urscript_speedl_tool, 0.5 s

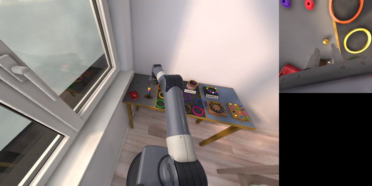R 147 667 661, 2 100 3, 98 -1 -20, 33. Camera 733, 0 75 66, 100 0 0

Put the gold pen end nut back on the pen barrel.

speedl(in_tool([0.007, 0.004, 0.029, 0.00, -0.07, 0.02]), a=5)
rq_move(178)
